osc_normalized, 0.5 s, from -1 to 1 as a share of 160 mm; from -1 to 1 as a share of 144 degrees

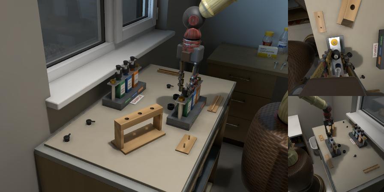R 391 272 169, 0 0 -100, 96 28 0, 31. Base. Camera -242 1075 655, 66 -59 -47, -66 -75 3

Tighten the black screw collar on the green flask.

[0.001, 0.000, -0.002, -0.004, -0.003, -0.443, 0.66, 0.000, 0.000, 0.000]
